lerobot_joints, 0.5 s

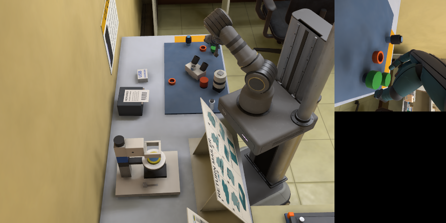R joints 56 47 -47 118 -29 -27 9, -41 -481 68, -53 -23 -82, 40 -92 0, 35, tips 13 6 104, 13 72 105, 5 36 62. Torso joints 574. Base. Camera 792 702 1225, -27 -59 -76, -89 45 -3
{"j1.pos": 56.2, "j2.pos": 47.4, "j3.pos": -46.6, "j4.pos": 118.0, "j5.pos": -28.5, "j6.pos": -26.9, "j7.pos": 8.9, "grip.pos": 44, "thumb_x.pos": 12.5, "thumb_y.pos": 6.3, "thumb_z.pos": 104.3, "index_x.pos": 12.7, "index_y.pos": 72.0, "index_z.pos": 105.0, "middle_x.pos": 5.1, "middle_y.pos": 36.5, "middle_z.pos": 62.4, "t1.pos": 574.1, "forward.pos": 0.0, "left.pos": 0.0, "turn_left.pos": 0.0}

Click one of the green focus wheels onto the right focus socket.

{"j1.pos": 57.2, "j2.pos": 49.8, "j3.pos": -46.0, "j4.pos": 117.1, "j5.pos": -27.5, "j6.pos": -28.2, "j7.pos": 8.8, "grip.pos": 44, "thumb_x.pos": 12.6, "thumb_y.pos": 6.1, "thumb_z.pos": 104.2, "index_x.pos": 12.6, "index_y.pos": 72.3, "index_z.pos": 104.7, "middle_x.pos": 5.1, "middle_y.pos": 36.5, "middle_z.pos": 62.5, "t1.pos": 574.0, "forward.pos": 0.0, "left.pos": -0.1, "turn_left.pos": 0.0}
